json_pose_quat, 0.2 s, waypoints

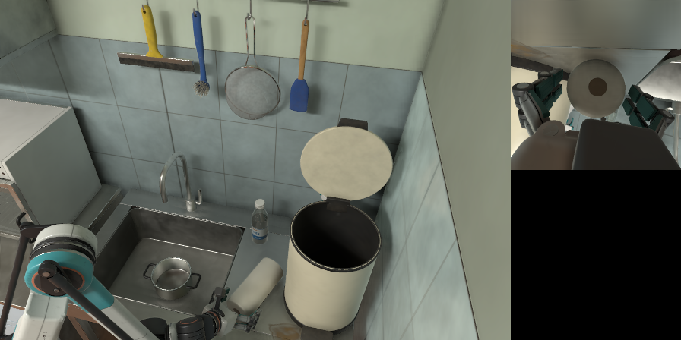R 562 -194 46, 81 11 -57, -14 99 -1, 116. Camera 153 -650 1130, 55 53 -65, 70 -72 0
{"arm": {"position": [0.562, -0.194, 0.046], "rotation": [0.461, -0.062, 0.885, 0.029], "gripper": 0.116}}

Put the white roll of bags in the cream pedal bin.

{"arm": {"rotation": [0.460, -0.062, 0.885, 0.029], "gripper": 0.083}}
